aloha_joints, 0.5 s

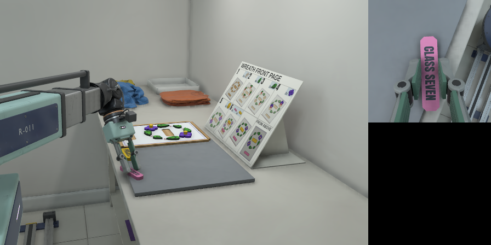R joints -60 86 86 87 -28 -106 124, 414 431 35, 22 -51 -83, -92 -40 0, 21. Torso joints 564. Base. Camera 252 -558 476, 29 91 -30, 95 -30 2
[-1.051, 1.493, 0.086, 0.087, -0.480, -1.843, 2.164, 0.22, 0.564, 0.000, 0.000, 0.000]

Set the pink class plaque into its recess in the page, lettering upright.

[-1.088, 1.541, 0.087, 0.088, -0.529, -1.811, 2.005, 0.20, 0.564, 0.000, 0.000, 0.000]
